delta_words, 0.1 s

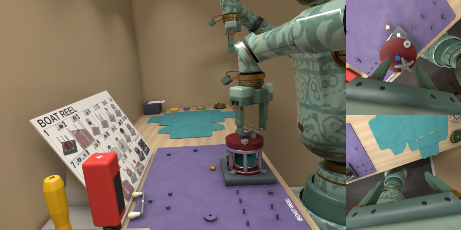R 276 -12 1112, 0 100 0, 19 0 98, 110. L 202 210 612, 0 100 0, 91 0 41, 68. Base. Camera 358, -2 24 97, 100 10 0

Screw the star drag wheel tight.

R right 0 L right 1 up 1 near 2 ccw 28 B500500500
